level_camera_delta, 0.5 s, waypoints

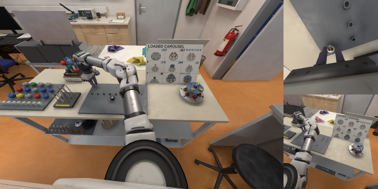R -366 504 545, 0 100 0, -20 0 -98, 25. Base. Camera 544, 0 75 66, 100 0 0

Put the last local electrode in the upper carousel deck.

R589456495500508500475 B500500500
